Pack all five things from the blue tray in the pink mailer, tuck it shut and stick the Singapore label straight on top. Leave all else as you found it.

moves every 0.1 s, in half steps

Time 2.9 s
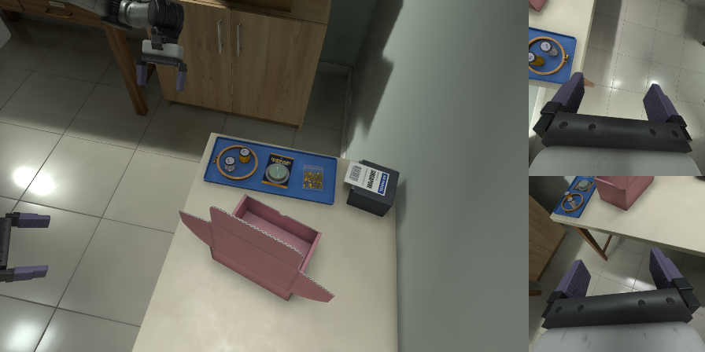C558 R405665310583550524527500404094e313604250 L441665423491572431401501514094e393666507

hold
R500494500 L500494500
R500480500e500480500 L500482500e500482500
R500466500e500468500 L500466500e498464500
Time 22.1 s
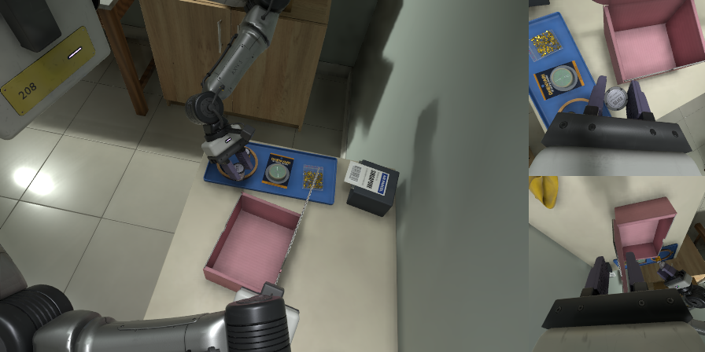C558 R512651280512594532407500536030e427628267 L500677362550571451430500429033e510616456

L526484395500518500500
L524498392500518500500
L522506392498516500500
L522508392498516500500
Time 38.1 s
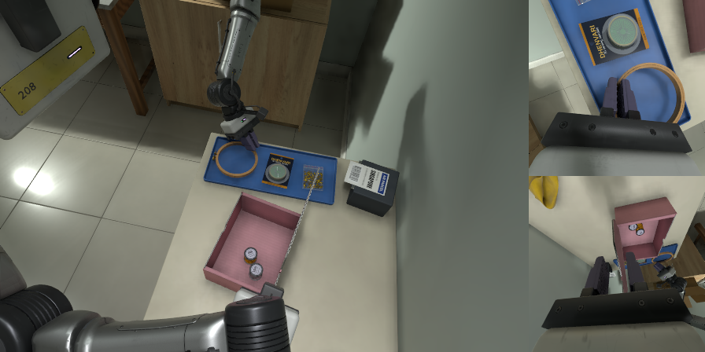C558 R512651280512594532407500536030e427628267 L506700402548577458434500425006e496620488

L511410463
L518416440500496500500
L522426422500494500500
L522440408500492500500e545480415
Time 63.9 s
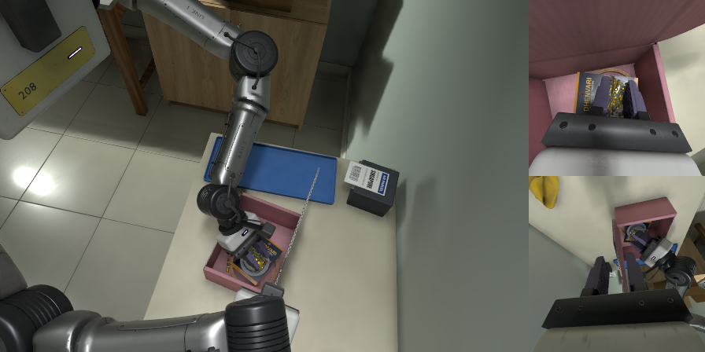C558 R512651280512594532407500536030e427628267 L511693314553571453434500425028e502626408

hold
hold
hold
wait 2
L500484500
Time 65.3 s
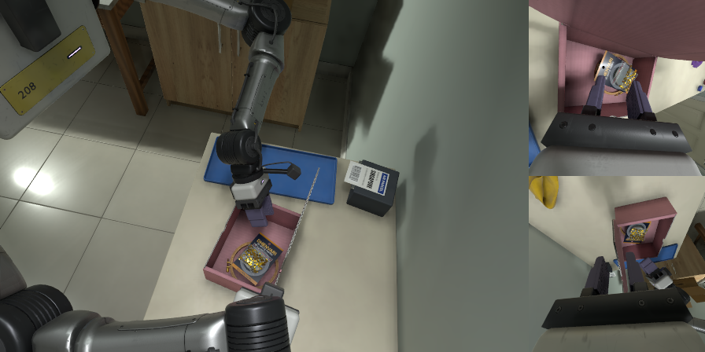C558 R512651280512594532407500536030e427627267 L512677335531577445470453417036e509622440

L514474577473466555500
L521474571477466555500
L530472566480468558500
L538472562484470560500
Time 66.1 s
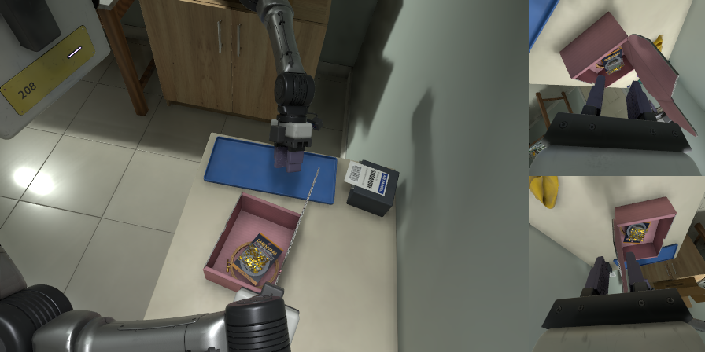C558 R512651280512594532407500536030e427627267 L527666363496573432558446439036e505617471

L558472548494472562500
L558474534496472562500
L557478512498472562500
L552484489501476557500e516506452
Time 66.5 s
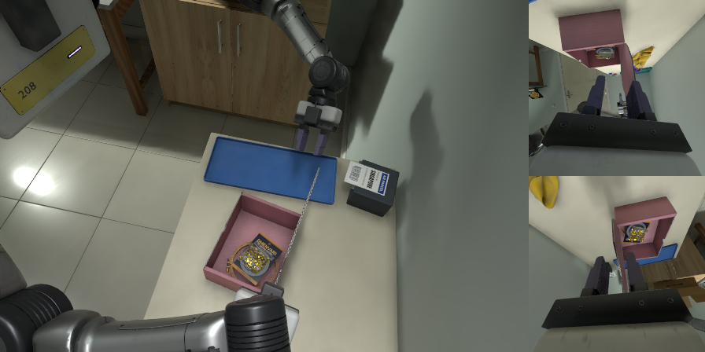C558 R512651280512594532407500536030e427627267 L540660370479565427587478456036e505619472

L540492475504484547500e518502444
L525496477504490529500e514500455
L510498487
L502500498500498502500
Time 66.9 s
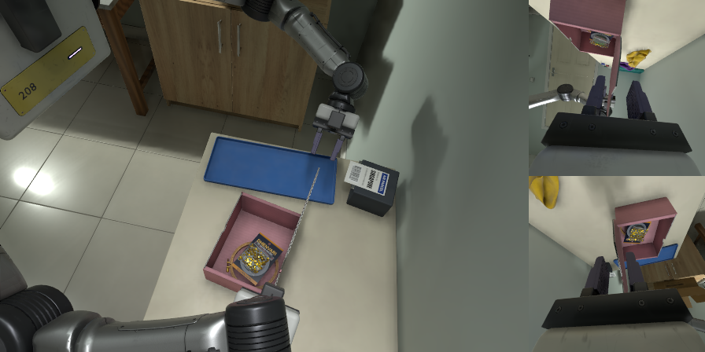C558 R512651280512594532407500536030e427628267 L546659366471560426593500463036e507619463

hold
hold
hold
Le498508498
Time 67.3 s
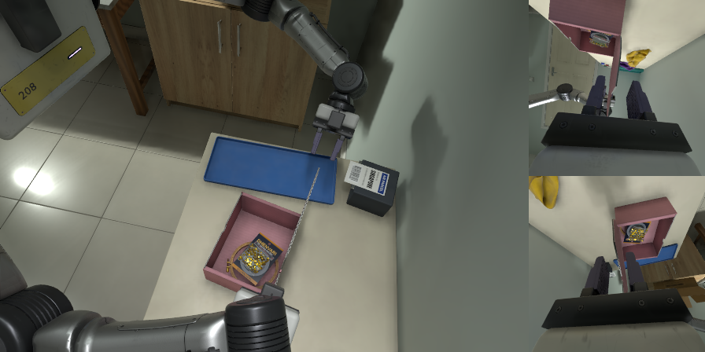C558 R512651280512594532407500536030e427628267 L546659366471560425593500464036e507619463

Le492524499
Le488538496
Le487544492
Le487544488
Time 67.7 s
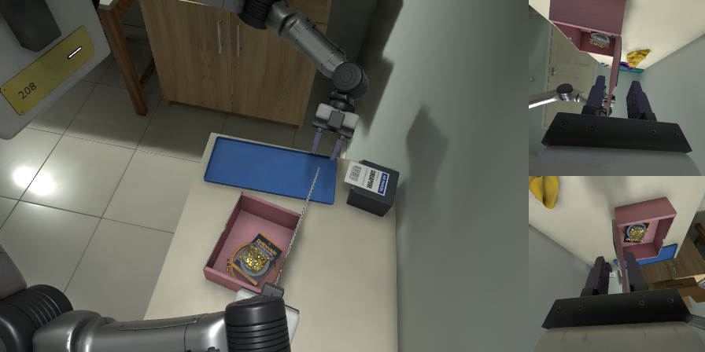C558 R512651280512594532407500536030e427628267 L546659366471560425593500464036e505626462

Le488542486
Le486544484
Le484544482
Le485542480
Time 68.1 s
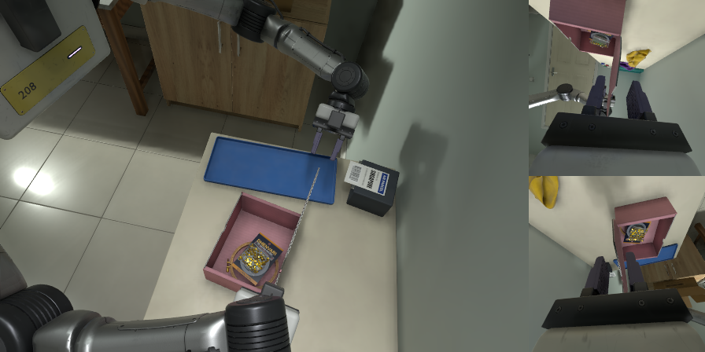C558 R512651280512594532407500536030e427628267 L546659366471560425593500464036e502635459

Le485540476
Le485534478
hold
hold
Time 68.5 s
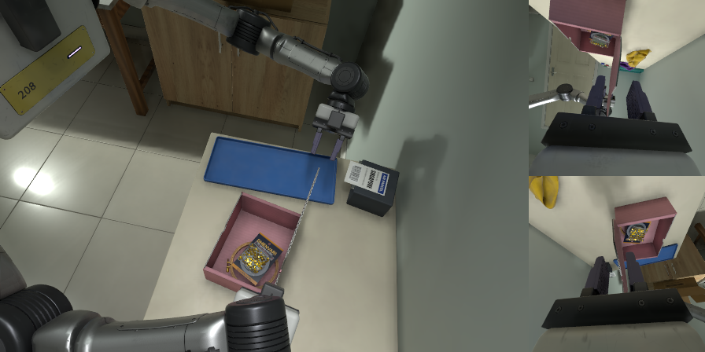C558 R512651280512594532407500536030e427627267 L546659366471560425593500464036e499641455

hold
hold
hold
R501520504500500500494 L494514483500502500488
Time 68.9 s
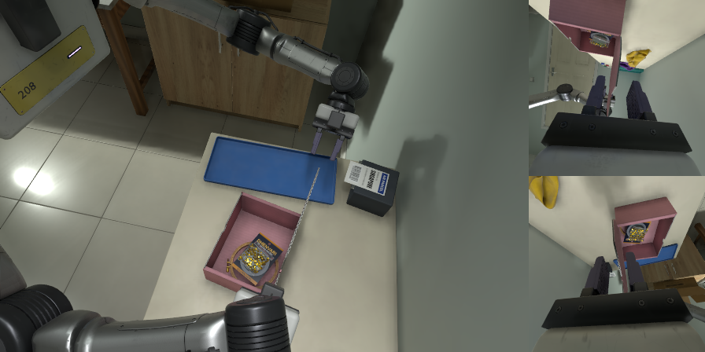C558 R512651280512594532407500536030e427627267 L546659366471560425593500464036e499641455

R505540511 L488526468
R506552515 L483532459
R506548515 L485532462
R506544515 L486528466
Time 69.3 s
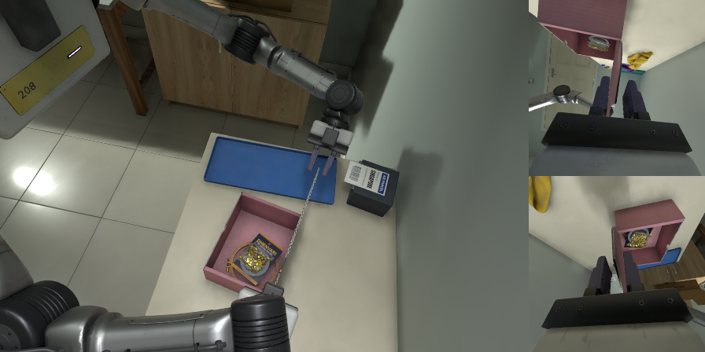C558 R513660282512594532407500536024e427632269 L543665359470560426593500463024e498644450

R504536513 L488524470
R503520506 L494514483
hold
hold
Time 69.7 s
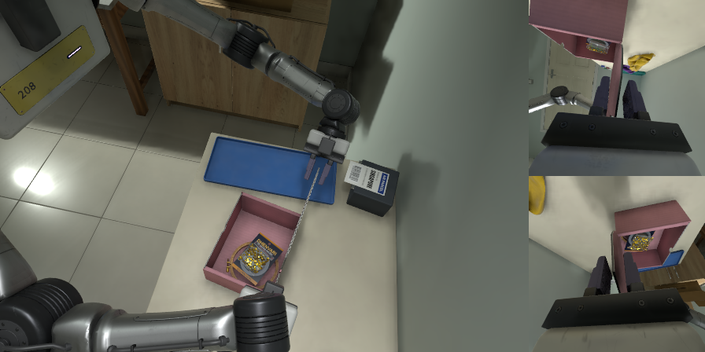C558 R514665284512594532407500536024e427634271 L541668355470560426593500463024e497646447

hold
R500500500500500498476 L500500500500500500476
hold
hold
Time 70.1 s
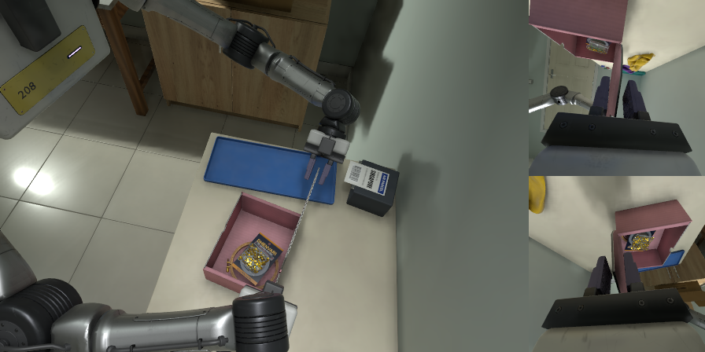C558 R514665284513594532407501536024e427634270 L541668355470560426593500463024e497646447

hold
hold
hold
hold
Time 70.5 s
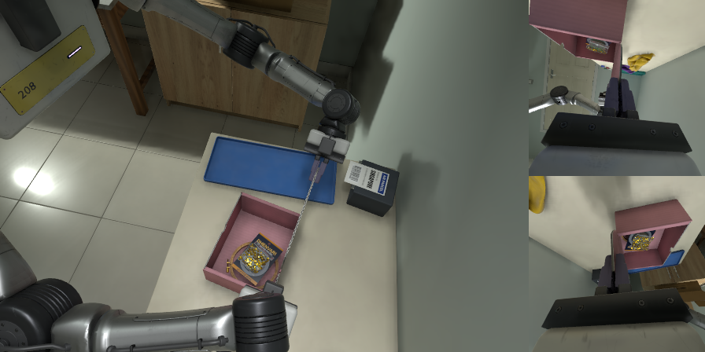C558 R514665284513594532407501536002e427634270 L541668355471560426593500463002e497646447

hold
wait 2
R496500501500510500500 L494500501500488500500
R492500503500520500500 L487500504500476500500
R487500508498530500500 L479502505500466500500
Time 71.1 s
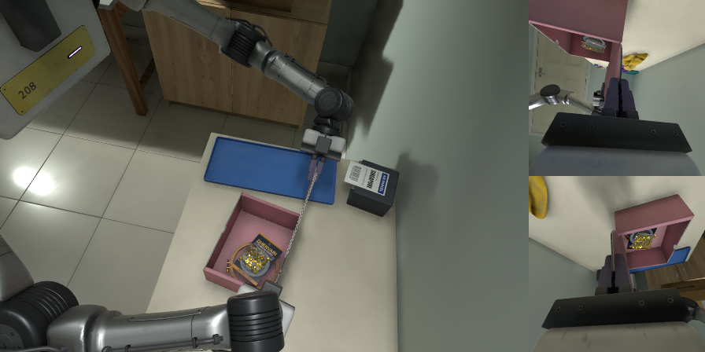C558 R513665285516594531411501545002e425635270 L540668355480560423597499474002e496648451

R485502510500538500500 L477502505500460500500
R485502510500542500500 L475500503500458500500
R486500512500544500500 L476500501500458500500
R486500512500544500500 L476502501500458500500
